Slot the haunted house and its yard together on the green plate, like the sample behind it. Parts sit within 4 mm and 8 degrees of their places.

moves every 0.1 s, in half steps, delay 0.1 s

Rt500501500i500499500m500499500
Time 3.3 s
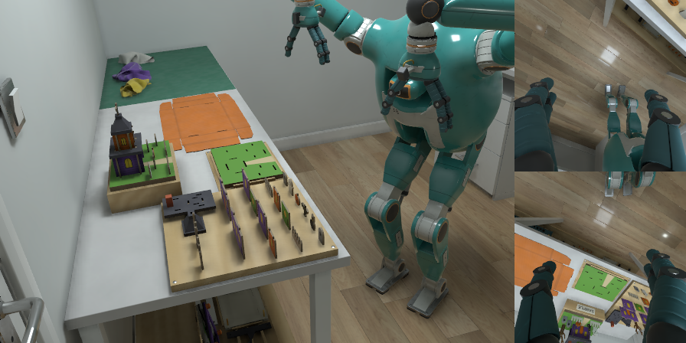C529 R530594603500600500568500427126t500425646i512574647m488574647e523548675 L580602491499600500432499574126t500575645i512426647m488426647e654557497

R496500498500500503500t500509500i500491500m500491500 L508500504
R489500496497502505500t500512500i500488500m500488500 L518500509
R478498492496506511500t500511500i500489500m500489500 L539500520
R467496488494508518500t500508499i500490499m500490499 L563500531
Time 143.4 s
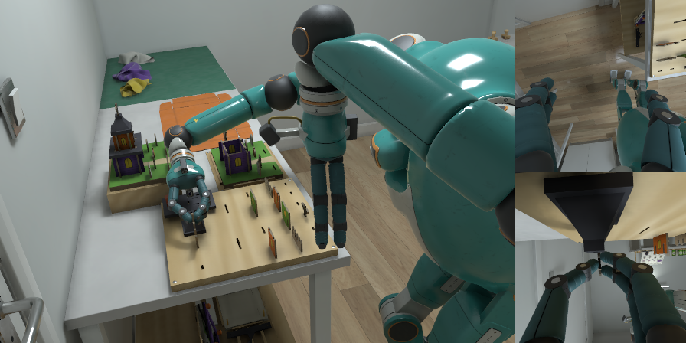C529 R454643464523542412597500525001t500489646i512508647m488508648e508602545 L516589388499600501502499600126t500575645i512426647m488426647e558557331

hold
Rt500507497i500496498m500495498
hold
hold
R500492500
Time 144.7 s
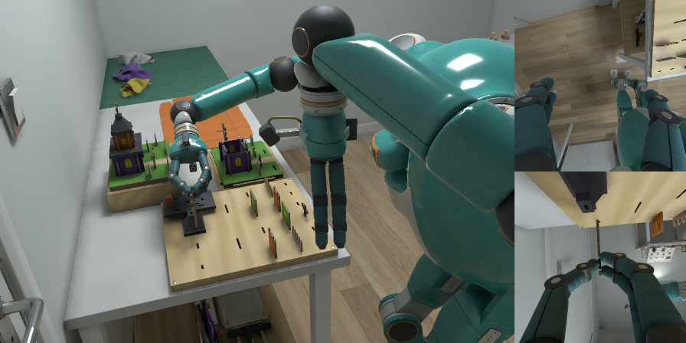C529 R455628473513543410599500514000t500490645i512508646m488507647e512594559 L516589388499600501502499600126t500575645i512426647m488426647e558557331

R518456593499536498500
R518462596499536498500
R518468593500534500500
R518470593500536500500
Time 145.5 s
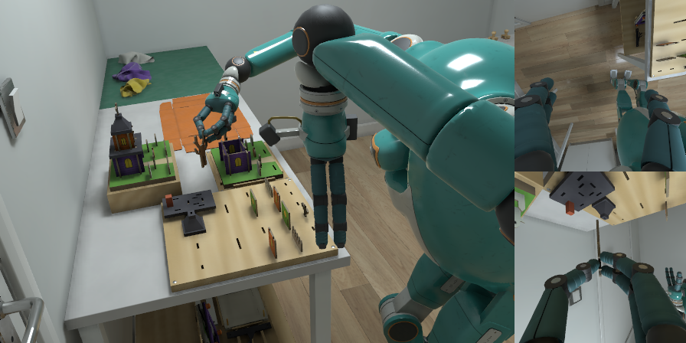C529 R461614513464542417592499460000t500490645i512508646m488507647e546577595 L516589388499600501502499600126t500575645i512426647m488426647e558557331

R516482593499536498500
R517486591499536498500
R518488593500536500500
R516488593500536500500
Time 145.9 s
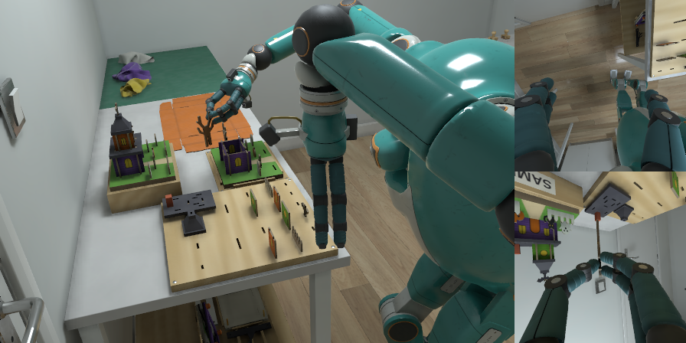C529 R464610533444542429578498437000t500490645i512508646m488507647e563567600 L516589388499600501502499600126t500575645i512426647m488426647e558557331

R514492591500536500500
R514496591500536500500
R514500591500536500500
R516504590499536498500e546476494
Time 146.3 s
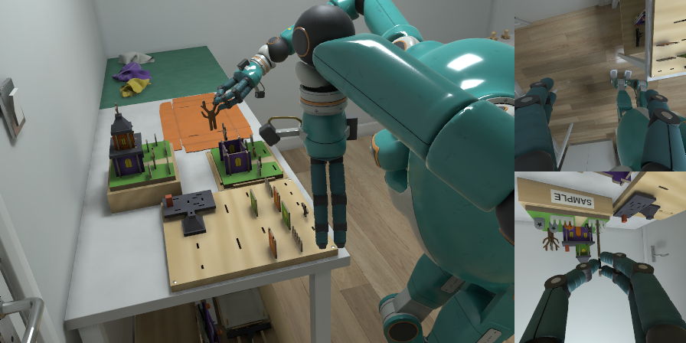C529 R467609554427542447558498419000t500490645i512508646m488507647e576556599 L516589388499600501502499600126t500575645i512426647m488426647e558557331

R515508586499534498500e542490497
R512514575500530500500
R510520564500526500500
R508530548500520500500
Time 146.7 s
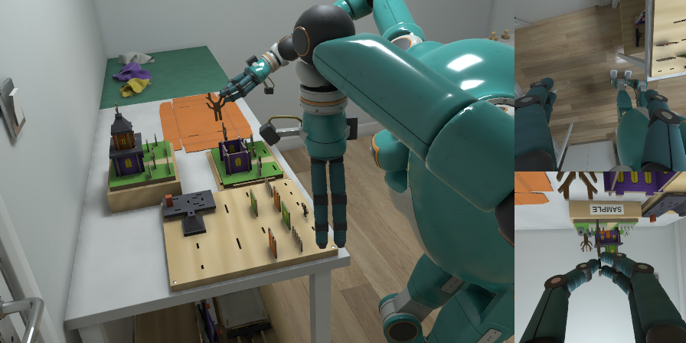C529 R470612573416543467535497406000t500490645i512508646m488507647e586553599 L516589388499600501502499600126t500575645i512426647m488426647e557557331

R505536532500514500500
R503540516
R501540504499502498500
R500530500
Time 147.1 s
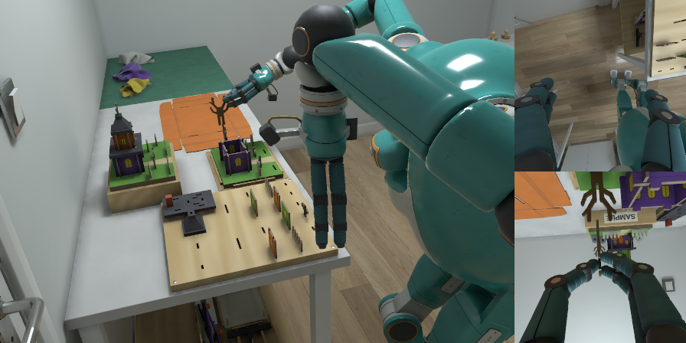C529 R471619578414543472529497404000t500490645i512508646m488507647e587558600 L516589388499600501502499600126t500575645i512426647m488426647e557557331

R502518499
hold
R501504502
hold
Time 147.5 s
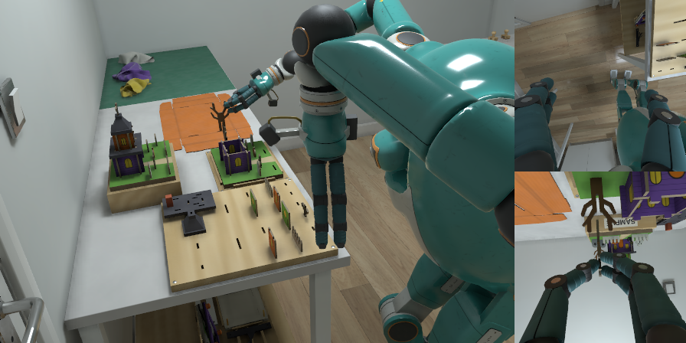C529 R471622577414543472529497404000t500490645i512508646m488507647e587561601 L516589388499600501502499600126t500575645i512426647m488426647e557557331

hold
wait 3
R502504499501500502500
R503506497
R505508496501502502500
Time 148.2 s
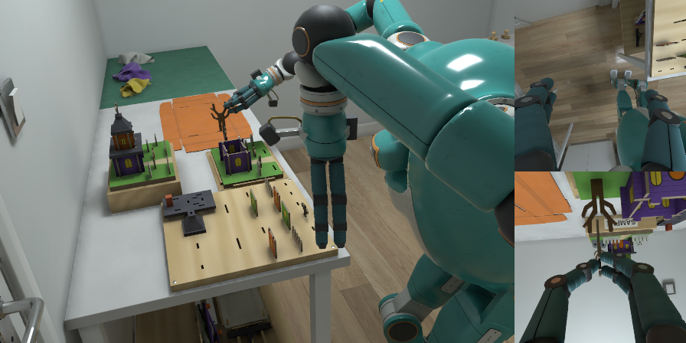C529 R471623577414543473529498404000t500490645i512508646m488507647e587562601 L516589388499600501502499600126t500575645i512426647m488426647e557558331

R505514493503502500500
R504512492503500500500
R503508495
R503508497
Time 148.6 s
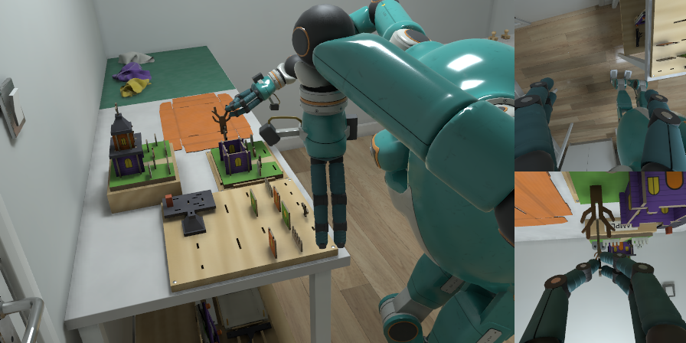C529 R472625577413543474528499404000t500490645i512508646m488507647e589566602 L516589388499600501502499600126t500575645i512426647m488426647e557558331

R502508499
R500508500
R498508501
hold
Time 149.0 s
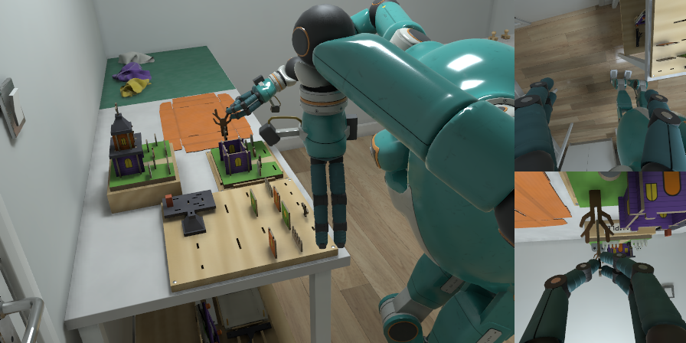C529 R472626576413543474529500404000t500490645i512508646m488507647e589567602 L516589388499600501502499600126t500575645i512426647m488426647e557557331

hold
hold
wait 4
R502504499
R502506499e497500500
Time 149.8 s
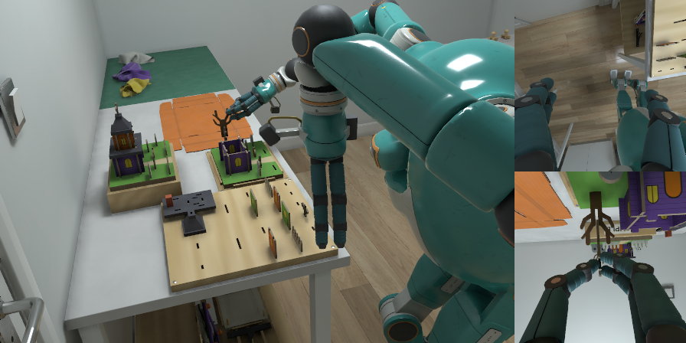C529 R472627576413543474529500404000t500490645i512508646m488507647e589568602 L516589388499600501502499600126t500575645i512426647m488426647e557558331

R500512500e487488500
R499518498501500502500e479482499
R498516501
R500518503
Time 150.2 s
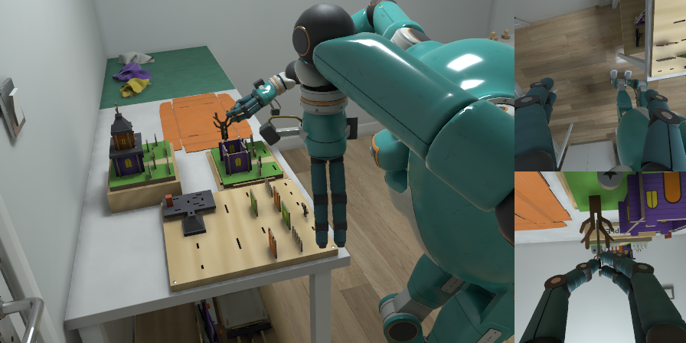C529 R472629576413542474529500404000t500490645i512508646m488507647e587566602 L516589388499600501502499600126t500575645i512426647m488426647e558557331

R500510503
R501508502e487488497
R500506500
R500510497
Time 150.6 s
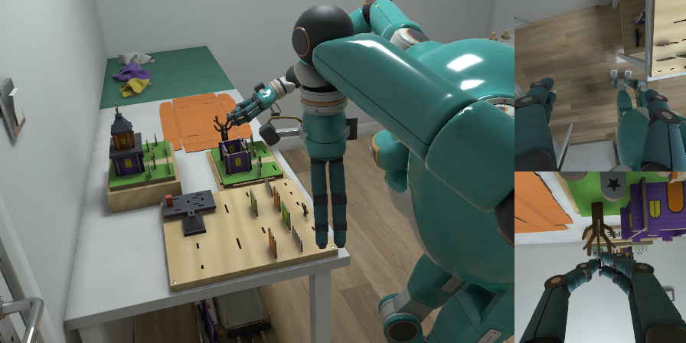C529 R472632577413542474528500404000t500490645i512508646m488507647e583564602 L516589388499600501502499600126t500575645i512426647m488426647e557558331

R500506500
R500508500
hold
hold
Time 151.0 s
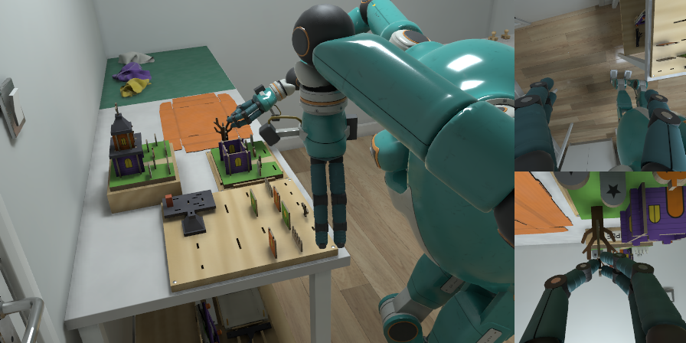C529 R472633576413542474528500404000t500490645i512508646m488507647e582563602 L516589388499600501502499600126t500575645i512426647m488426647e557558331

hold
Rt500507497m500496499
hold
hold
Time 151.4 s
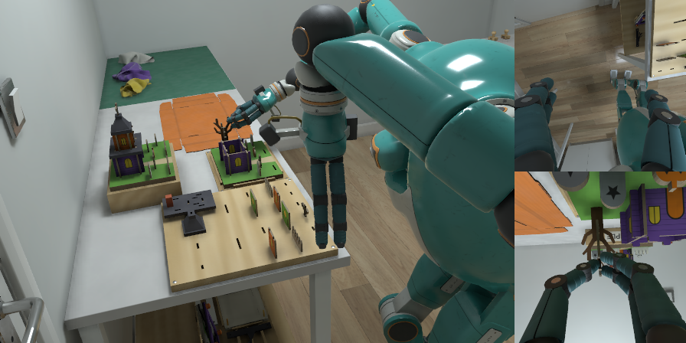C529 R472634576413542474528500404000t500491645i512508646m488508647e582563602 L516589388499600501502499600126t500575645i512426647m488426647e557558331

hold
R500506500e490492498
R501512502e483490498
R500518503
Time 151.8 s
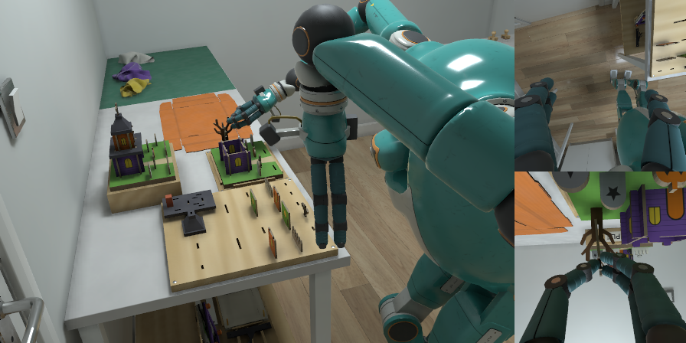C529 R472634576413542474529500404000t500491645i512508646m488508647e581563602 L516589388499600501502499600126t500575645i512426647m488426647e557558331

R498518501
R500518500
R500516500
R501514502
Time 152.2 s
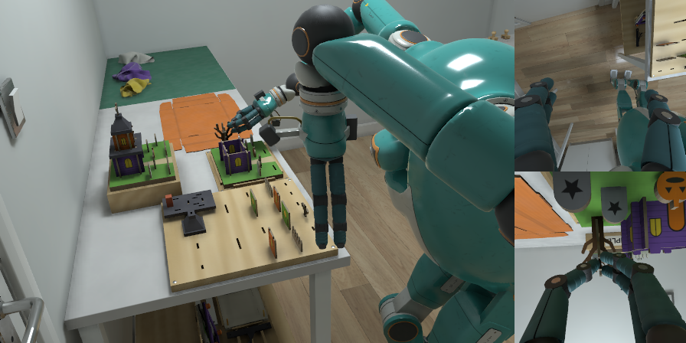C529 R472638576413542474529500404000t500491645i512508646m488508647e577562601 L516589388499600501502499600126t500575645i512426647m488426647e557557331

R500510500t500505498i500497499
R500506500t500502500i500499500m500499500
Rt500499500i500501500m500501500
Rt500498500i500502500m500502500
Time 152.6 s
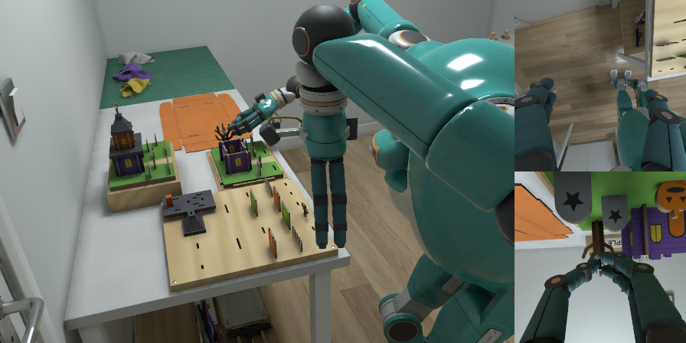C529 R472640577413542474528500404001t500490646i512508647m488509648e575561601 L516589388499600501502499600126t500575645i512426647m488426647e557557331

Rt500497500i500504500m500504500
Rt500496500i500505500m500505500
Rt500496500i500505500m500506500
Rm500504499
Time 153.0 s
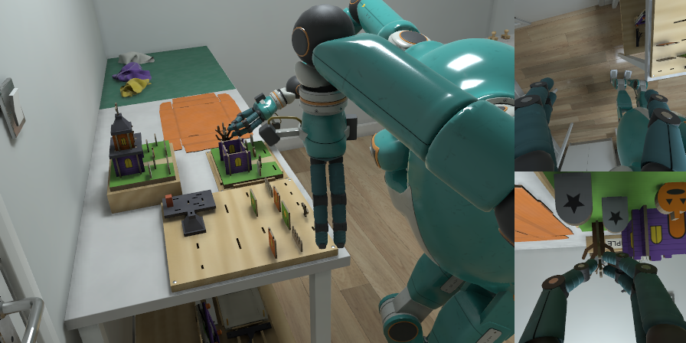C529 R472640577413542474528500404008t500487646i512512647m488512648e575561601 L516589388499600501502499600126t500575645i512426647m488426647e557557331

Rm500502499
Rt500499500
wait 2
R500488500
R500472500
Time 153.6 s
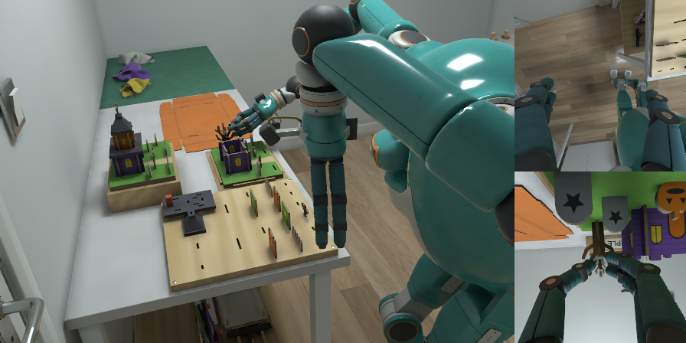C529 R472640577413542474528500404013t500484646i512515647m488515647e576562601 L516589388499600501502499600126t500575645i512426647m488426647e557557331

R501456502
R502446499e544498501
R502452493502494499500e529486497
R506468488503490495500
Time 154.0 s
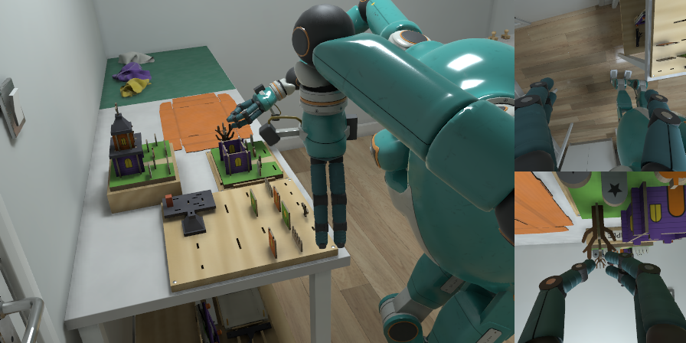C529 R472631577413542474528500404013t500484646i512515647m488515647e582562601 L516589388499600501502499600126t500575645i512426647m488426647e557557331

R505480483504488492500
R503486482504488492500
R505494481504486489500
R505492478504484489500
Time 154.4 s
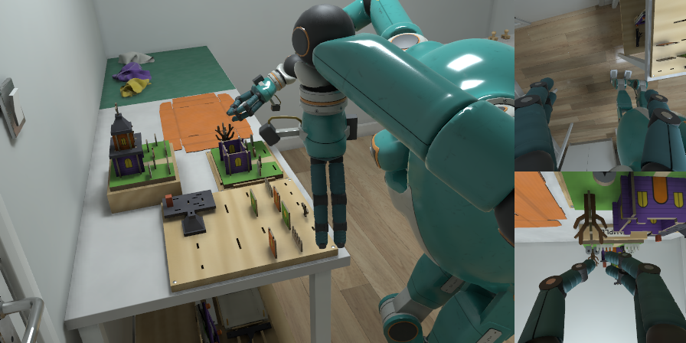C529 R473627573418547469536501407013t500484646i512515647m488515647e584558600 L516589388499600501502499600126t500575645i512426647m488426647e557557331

R509494472506482488500
R508496468507480487500e488484494
R510498464509476485500
R511500460509472482500
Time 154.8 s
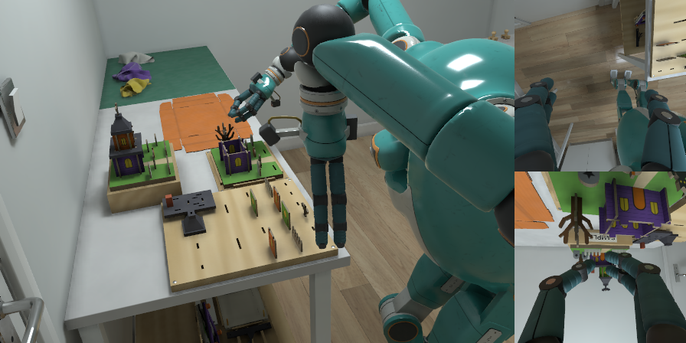C529 R475626567428557460550501413013t500484646i512515647m488515647e581552599 L516589388499600501502499600126t500575645i512426647m488426647e558557331

R516504456512470480500
R513500456513470482500
R513502456515470483500
R515504457516470485500
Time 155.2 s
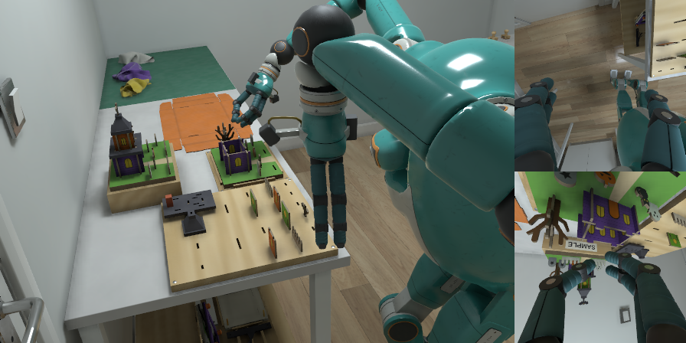C529 R479626558447569451567500426013t500484646i512515647m488515647e576554599 L516589388499600501502499600126t500575645i512426647m488426647e557557331

R515504457516472485500
R513506456517472486500
R513506456517470486500
R515506457518470488500
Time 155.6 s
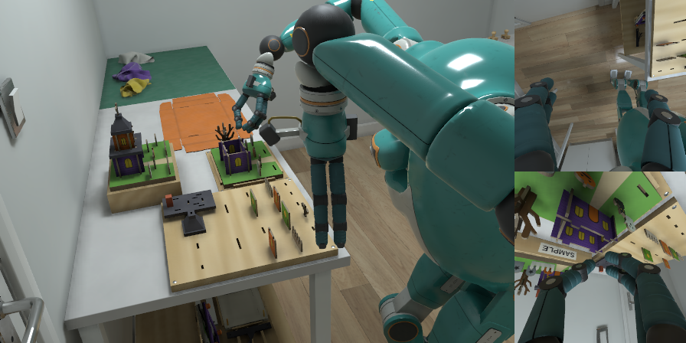C529 R483628548465580451582500442013t500484646i512515647m488515647e571562601 L516589388499600501502499600126t500575645i512426647m488426647e557557331

R515508457520470489500
R515510455520470489500
R516510453520472489500
R515512455519472492500
